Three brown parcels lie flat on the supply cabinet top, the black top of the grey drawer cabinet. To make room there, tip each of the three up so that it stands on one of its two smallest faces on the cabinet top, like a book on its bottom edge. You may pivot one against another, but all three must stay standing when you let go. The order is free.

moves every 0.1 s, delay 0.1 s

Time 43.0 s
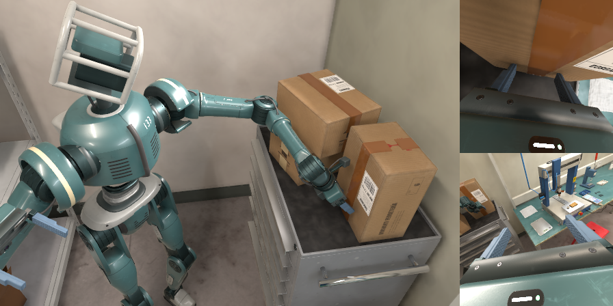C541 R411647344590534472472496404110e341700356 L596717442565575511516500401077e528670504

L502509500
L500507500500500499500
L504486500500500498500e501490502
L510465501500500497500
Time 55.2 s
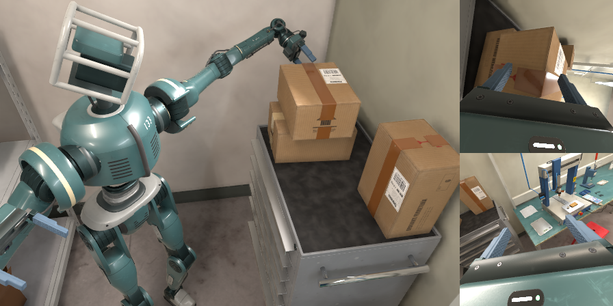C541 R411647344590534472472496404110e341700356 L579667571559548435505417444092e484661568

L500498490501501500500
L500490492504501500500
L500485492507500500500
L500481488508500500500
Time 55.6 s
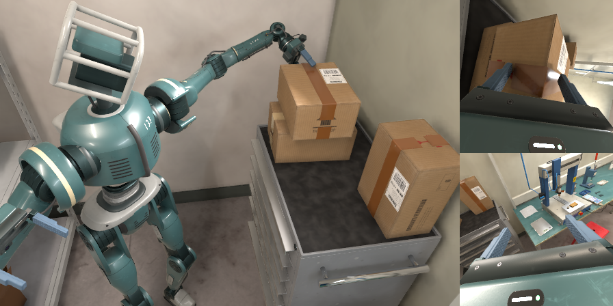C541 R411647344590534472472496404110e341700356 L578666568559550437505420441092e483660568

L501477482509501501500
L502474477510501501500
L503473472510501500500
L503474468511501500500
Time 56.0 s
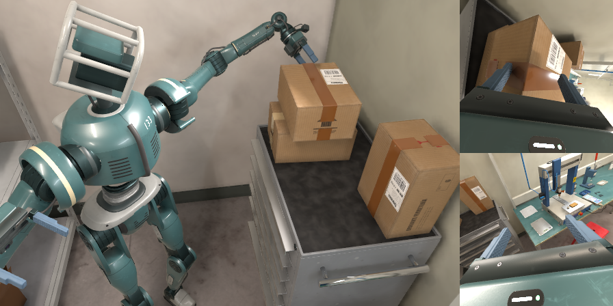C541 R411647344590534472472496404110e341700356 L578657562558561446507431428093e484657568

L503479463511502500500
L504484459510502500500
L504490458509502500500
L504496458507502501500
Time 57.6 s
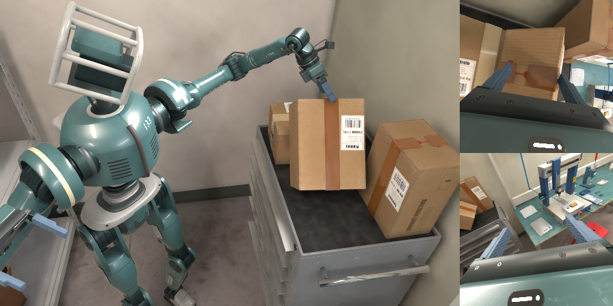C541 R411648343590534472472496404110e341700356 L582657506555582482504476403093e505656554

hold
L503509503503499502500
hold
hold
L503509497505499502500
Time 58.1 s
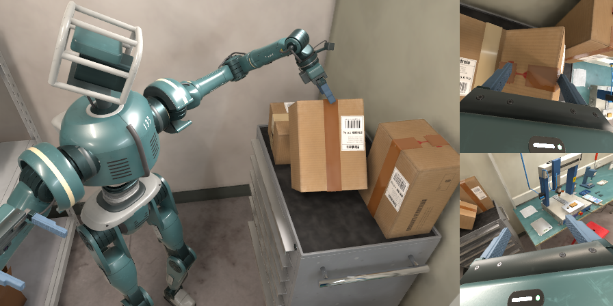C541 R411647343590534472472496404110e341700356 L582658506555582483504476403092e505656554

L503509489507499502500
L502512483508500502500
L499514482508500501500
L498509479508500500500
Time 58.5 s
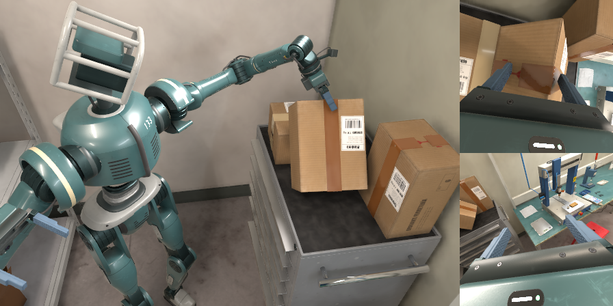C541 R411647343590535472472496404110e341700356 L583663500553584491505486401092e509657549

L500500472510500500500
L502496461512500501500
Re500501500 L503496455512500501500e529496453
L503498452513501502500e524492452
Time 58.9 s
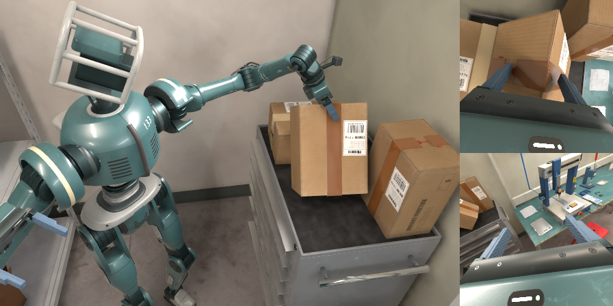C541 R411647344590534472472496404110e341700356 L583660486553584508506505400092e521657533

L503500454513501502500e519485453
L503503453513501502500e514480455
L503505454513500502505e509476456
L503507456513500501500e505475457
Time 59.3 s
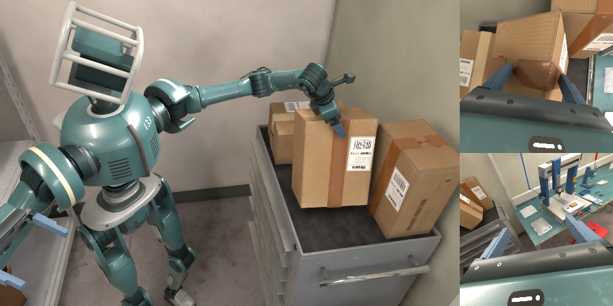C541 R411647343590534472472496404110e341700356 L584660466552582526505528404097e527649512

L503509460512500501500e502478457
L503511466511500501500e500482458
L502511471510499501513e497484462
L502510478508499501500e495488471
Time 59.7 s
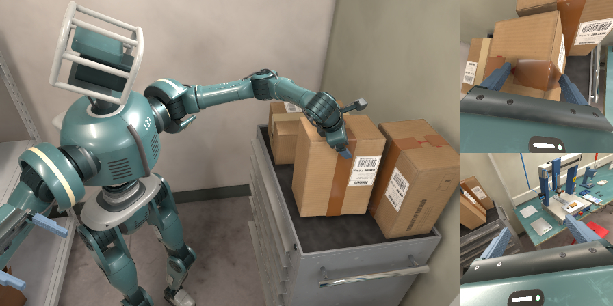C541 R411647343590534472472496404110e341700356 L585663450551576541504545411108e527640494

L501505486505500500500e497491478
L499500490503500500500e497494485
L500494492501500500500e497493489
L501490493e495489492
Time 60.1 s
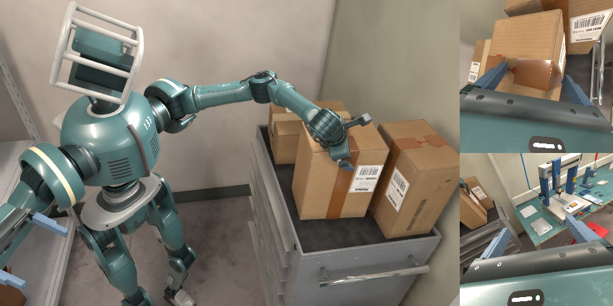C541 R411647344590534472472496404110e341700356 L585663445551573545505550414110e525637486

L501486493e494486490
L500487494e494488492
hold
hold
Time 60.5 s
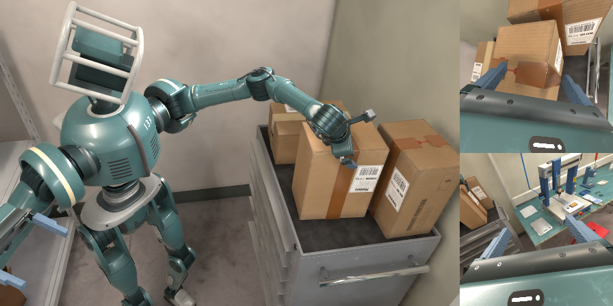C541 R411647343590534472472496404110e341700356 L585659443551573545505550414110e523633483

hold
L500499500
L500494497498500501500
L499488494496500502500
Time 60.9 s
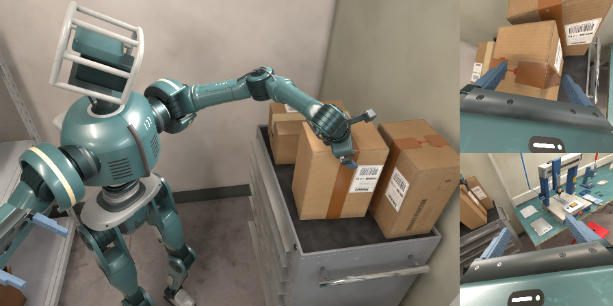C541 R411647344590534472472496404110e341700356 L585658442550574544505549413110e523632483

L495479492493500503500
L489471493490500504467
L478471504487500505500e495480522
L468476518485500506500e495477546
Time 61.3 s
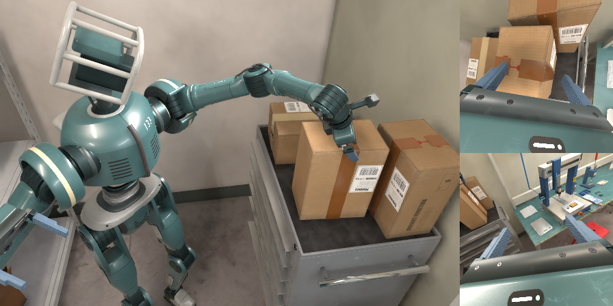C541 R411647343590534472472496404110e341700356 L580647441546583533502536407098e521626485

L464487531484500507500e495482562
L464497538484500508500e492490570
L467506541484500508500e489499571
L469510541483500507500e488512569
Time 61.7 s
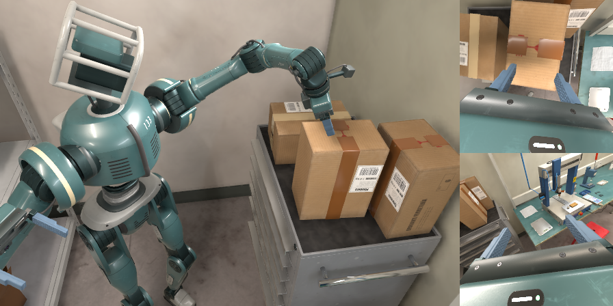C541 R411647344590534472472496404110e341700356 L565645455538592511499513401077e518621513

L470513542483500507500e488526566
L473514543484500507500
L475516543484500507500
L477517544483499506500
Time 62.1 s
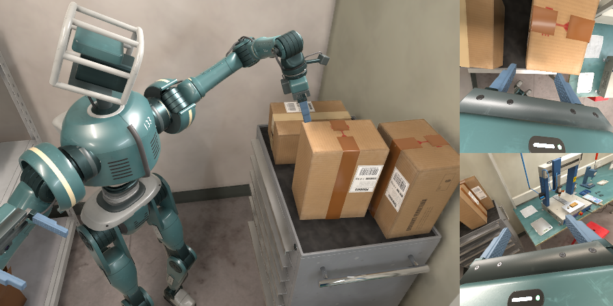C541 R411647344590534472472496404110e341700355 L554650473530595487498487401077e512635540

L479518544483499506500
L481519544484499504500
L484520545488498499500
L487521546493497494500
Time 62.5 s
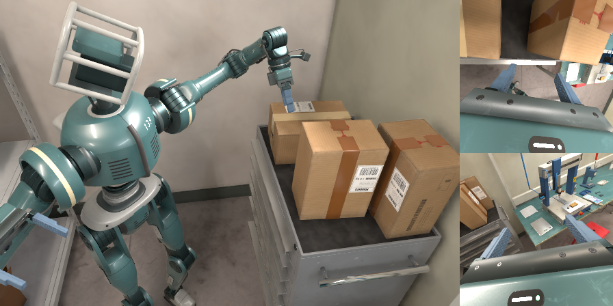C541 R411647344590534472472496404110e341700355 L545658492527590466501464407077e500659558

L490523547501496490500
L493524548509496489500e466533516
L496526548513496489500e458522518
L498529548514496489500e450515519
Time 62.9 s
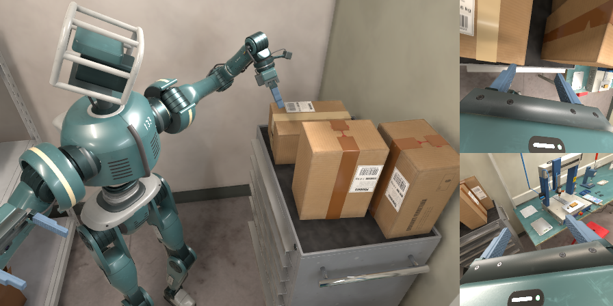C541 R411647343590534472472496404110e341700355 L542669513542587475501472404077e484675566

L500531545514496490500e447510517
L503532541514496490500
L507531531513497491500
L509530520511498493500
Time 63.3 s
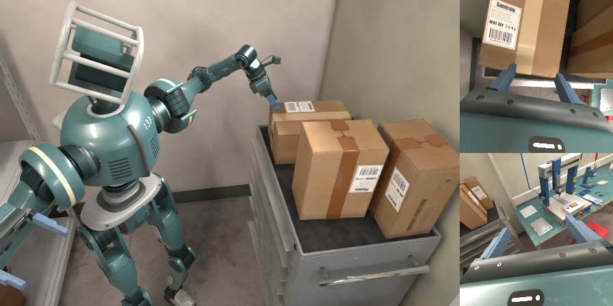C541 R411647344590534472472496404110e341700356 L543683530556583495503492400077e464679571

L508524510508498495500
L506516503504499497500
L503508500
L501503500501500499500
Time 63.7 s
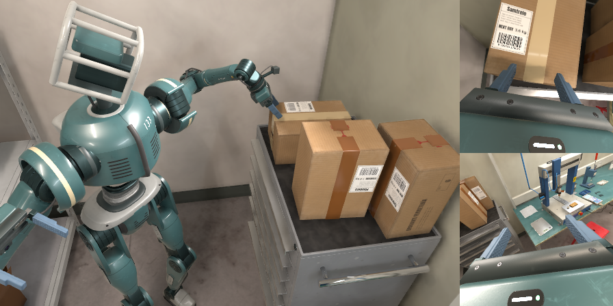C541 R411647344590534472472496404110e341700356 L546690533560580502505500400077e459680572

hold
hold
L502507500e500504499
L503514500e497505499
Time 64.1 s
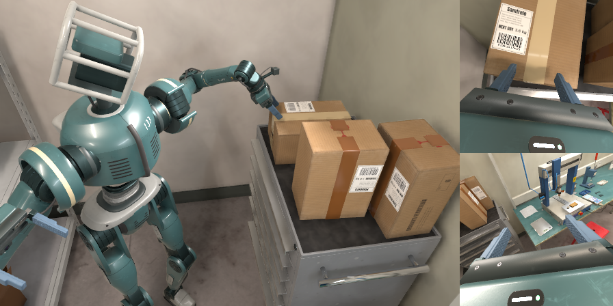C541 R411647344590534472472496404110e341700356 L546692533560580503505501400077e459681571

L502516500e495504499
L500514500
L500513500
L500515500499500501500
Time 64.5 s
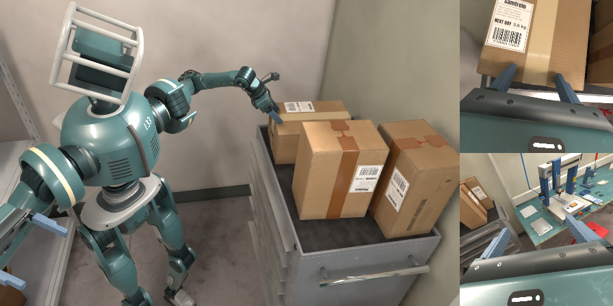C541 R411647343590534472472496404110e341700355 L546696533562579503505501400077e456682571

L501517501
L502519501
L507520501
L513519501
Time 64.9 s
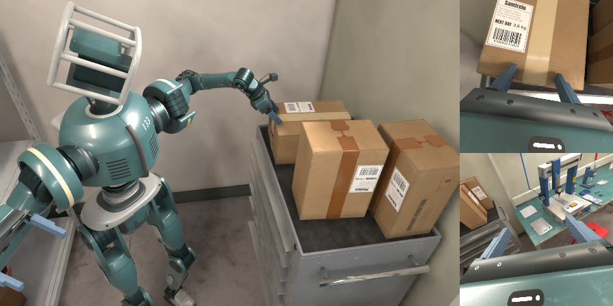C541 R410648343590534472472496404110e341700356 L546697533563577503505501400077e455682571

L523519502
L535519502e524496499
L539519503e526495498
L539519504e526493497
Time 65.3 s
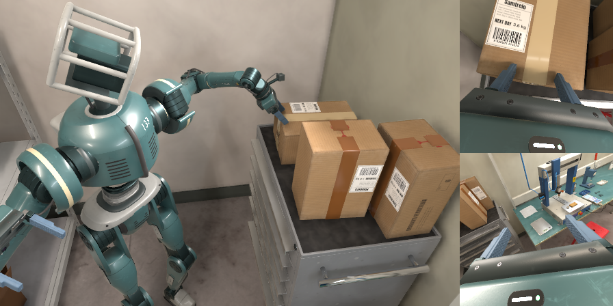C541 R410648343590534472472497404110e341700356 L555697533562578503505501400077e464680571

L538519504e525492497
L535519504
L527519504
L521519504
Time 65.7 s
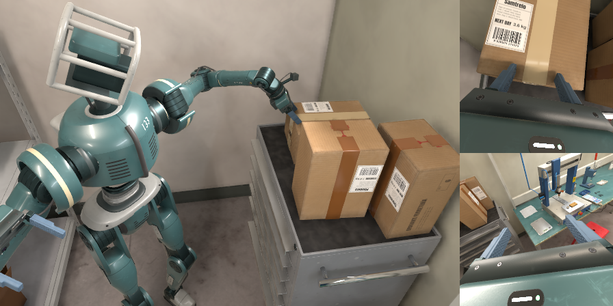C541 R410648343590534472472497404110e341700355 L566697533562578503505501400077e473676570

hold
L509519503
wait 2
L501521501
L495522500
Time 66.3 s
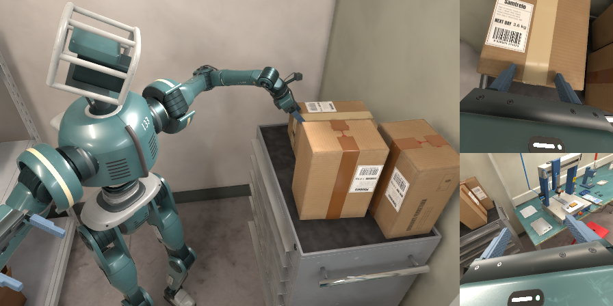C541 R410648343590534472472497404110e341700355 L568697533562578503505501400077e473676570

L489522499
L484522499
L481523499
L481523500
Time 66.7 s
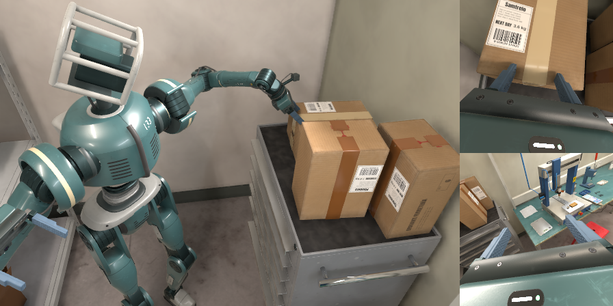C541 R411648343590534472472496404110e341700355 L565697533565575504505501400077e469677571

L482523501
L481524502e489507500
L478525502
L475526501
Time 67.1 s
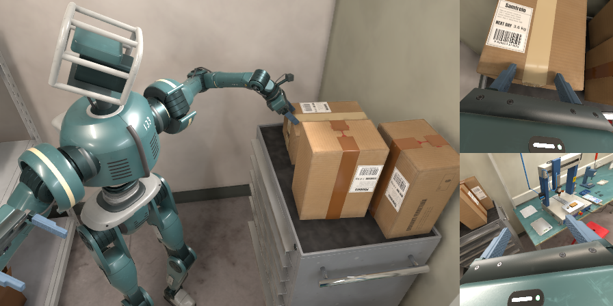C541 R411648343590534472472496404110e341700356 L561697532566575503504501400077e465680571

L472528501499499510500
L471531501499499511500
L470535502499499513500
L469539502499499514500
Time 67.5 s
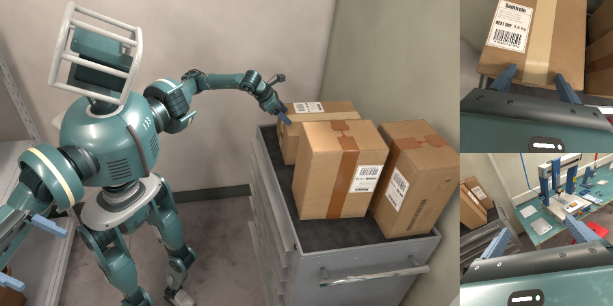C541 R411648343590534472472496404110e341700356 L553697532567574504505501400077e458681571

L506502502500500500500
L519501503
hold
hold
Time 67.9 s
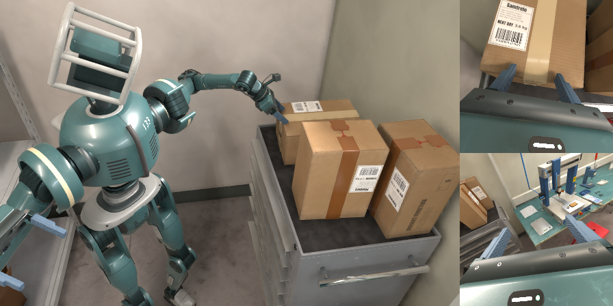C541 R412647344590535472472496404110e341700355 L554696532568573504504501400077e458681572

hold
L500510500499500503500e500503499
L500515500499499504500
L501521500499499505500
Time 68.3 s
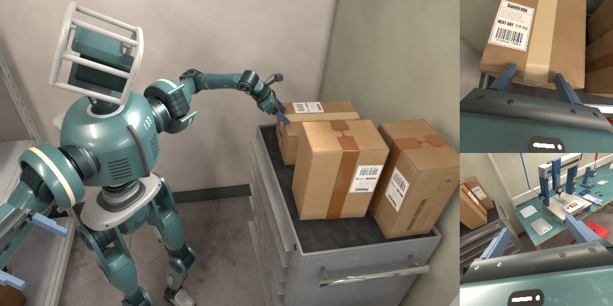C541 R411647343590534472472496404110e341700356 L553696532568573504505501400077e459681571

L501526500498499507500
L500527500498499510500
L498528500498499511500
L493528500498499512500
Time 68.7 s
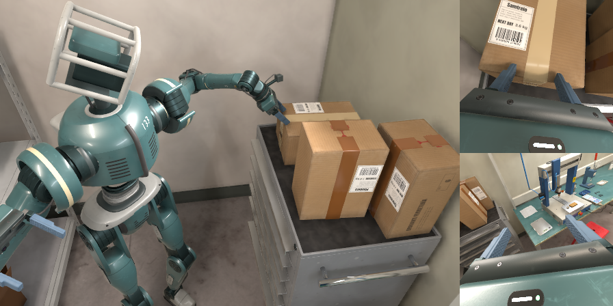C541 R410648343590534472472496404110e341700356 L553697532566575504505501400077e460680571

L487528500498499513500
L481529500498499514500
L475529499498499516500e496501500
L473529499498499517500
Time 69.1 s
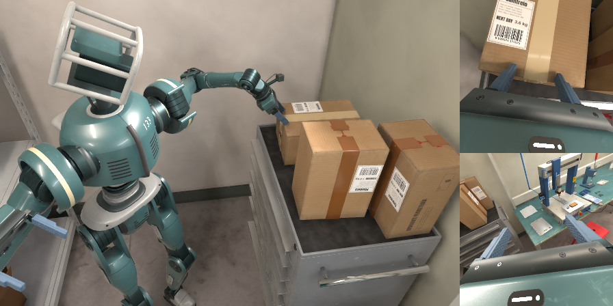C541 R410648343590534472472496404110e341700356 L550697532562578504505501400077e459680572

L474528500498499517500
L476527500498499515500
L477524500498499513500
L480521500498499510500
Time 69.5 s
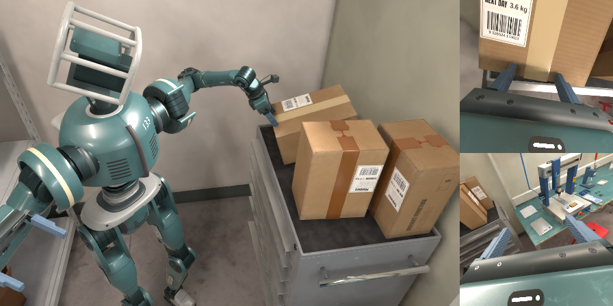C541 R410648343590534472472496404110e341700356 L540699531551586503505501400077e456679572

L483518500498499507500e488504499
L489514501498499505500e491505499
L495512501
hold
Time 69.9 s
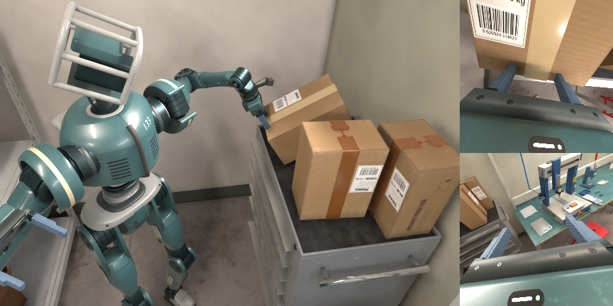C541 R411648343590534472472496404110e341700355 L534701531547588503505501400077e453680572

hold
hold
L497516501
L494520501498500505500
L488523501498500507500
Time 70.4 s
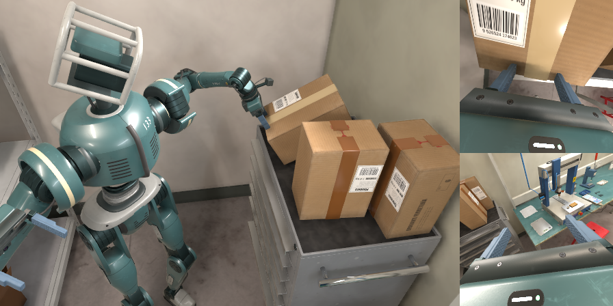C541 R411647343590534472472496404110e341700356 L534701531548588503505501400077e452680572

L485525501498500509500
L486526501497500511500
L490525501497500511500
L495525501497500510500e500501499
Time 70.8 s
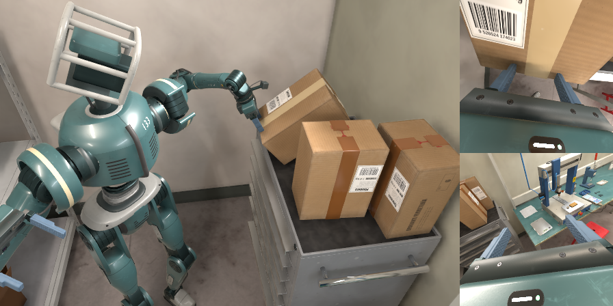C541 R410648343590534472472497404110e341700356 L527705530542591503505502400077e448680572

L499525502497500509500e501502499
L504527502497500507500e500500500
L507526501497500505500e502501499
L511513500e507501500
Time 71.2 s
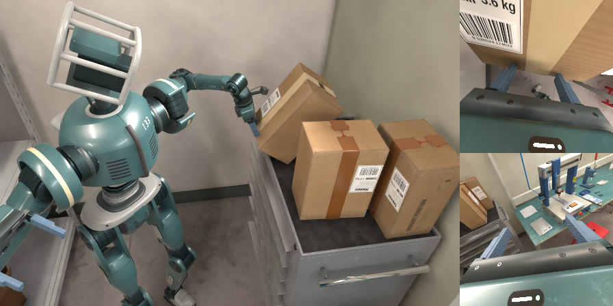C541 R411647344590535472472496404110e341700356 L525713531532595503505501400077e449680572

L522507500499500498500e513500501
L530506501499500495500e514500500
L537507502499500491500e512502499
L539507503500500488500e509504499
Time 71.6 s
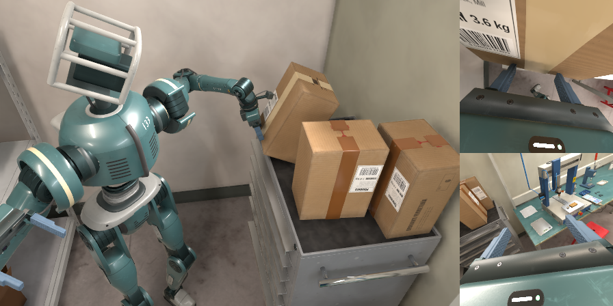C541 R410647343590534472472496404110e341700356 L532715531535594502505500400077e454680572

L538507502501500486500e507507498
L538506502500500486500
L537508502500500488500
L526509502500500491500
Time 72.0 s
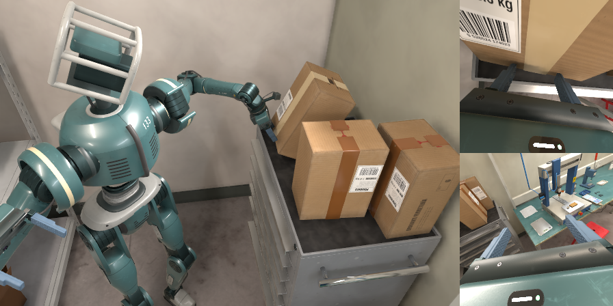C541 R410647343590534472472496404110e341700356 L546718532551586502505500400077e457682571

L514510502500500492500
L504510501500500493500
L500505500500500494500
L504487500500500495500
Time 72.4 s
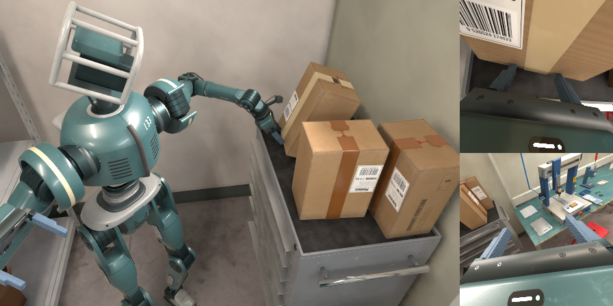C541 R411647344590534472472496404110e341700356 L550721532560580502505499400077e453684571

L510466500501500495500e508498500
L516453500501500496500e518495501
L519449501500499496500e523492501
L517447501500500497500e525491500
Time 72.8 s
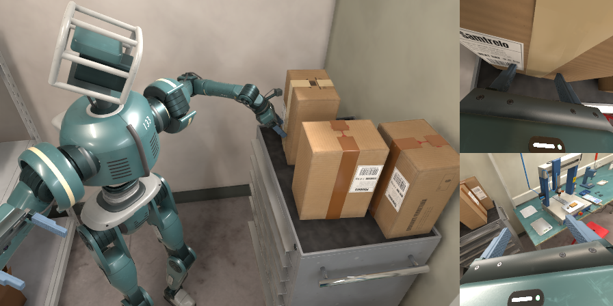C541 R411647344590534472472496404110e341700356 L554707532564577503505500400077e459682571

L515447501500500497500e525490500
L510449500501500495500e523491498
L505454500501500494500e515494499
L500463500500500494500e508498499
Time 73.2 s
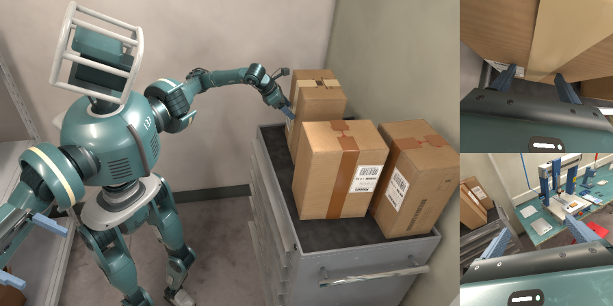C541 R411647344590534472472496404110e341700356 L558686533568574503505500400077e468679571

L493475500500500494500
L486490499501500494500
L481503499501500495500
L481510499500500496500
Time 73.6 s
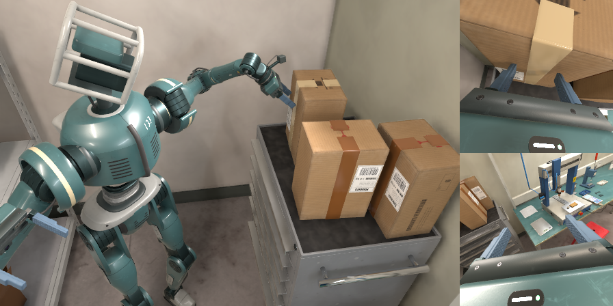C541 R411647344590534472472496404110e341700356 L555678532574568504505500400077e463681571

L483511499
L486506500500500499500
L488500502
L487495503e492506498
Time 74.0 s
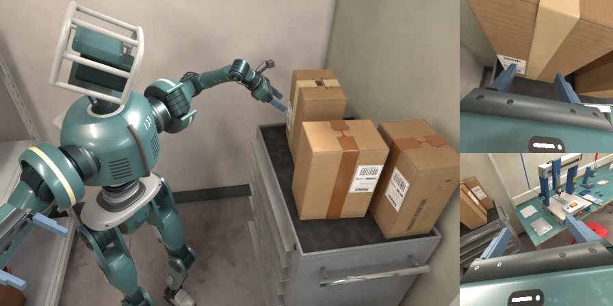C541 R411647344590534472472496404110e341700356 L548681532576565504505500400077e456684570

L486494504e492507498
L490496503
hold
hold
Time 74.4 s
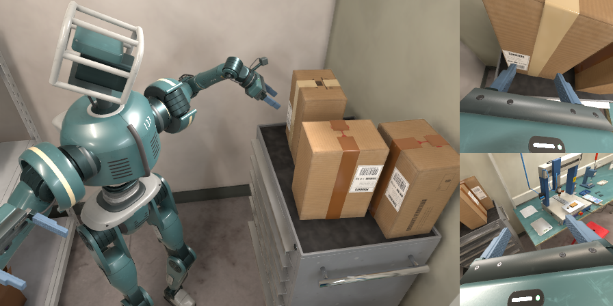C541 R411647344590534472472496404110e341700356 L543679534576565503505499400077e453686570

hold
L497500500500500502533
L493500501500500505500
L488499501500500508500
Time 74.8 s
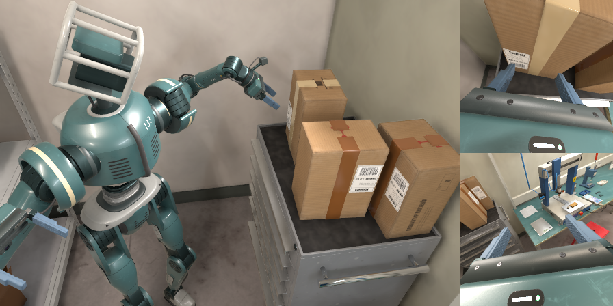C541 R411647344590534472472496404110e341700356 L542679534573568503505500400091e454685570

L483498502500500511500
L478498502500500513500
L475498502500500515500
L477498502500499515500e503481506
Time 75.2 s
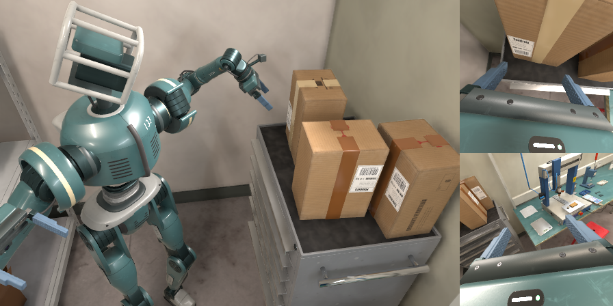C541 R411647344590534472472496404110e341700356 L532678534560580503505500400110e456681571

L481498502500499513500e497477507
L486499501500500509500e495482505
L490499500499500506500e495487503
L495500501e497495501
